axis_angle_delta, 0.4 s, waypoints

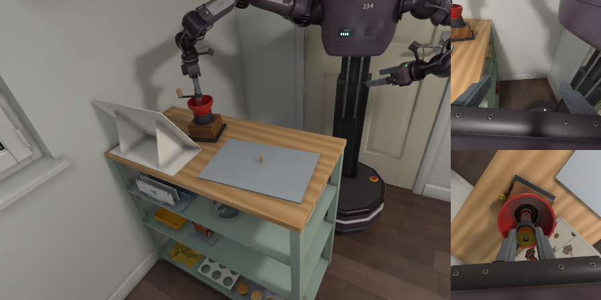R 518 -571 1107, -1 1 -100, 77 63 0, 28. L 289 103 1088, -31 -88 -36, -95 33 0, 110. Base. Camera 1443 98 1574, -69 -44 -58, -44 89 -15

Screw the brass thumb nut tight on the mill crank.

right position: 0.0 -0.1 0.0; rotation: 0.00 0.00 -1.00 20.1; gripper: 2.0
left position: 0.0 0.0 0.0; rotation: -0.98 -0.19 0.08 0.1
base: 0.0 0.0 0.0
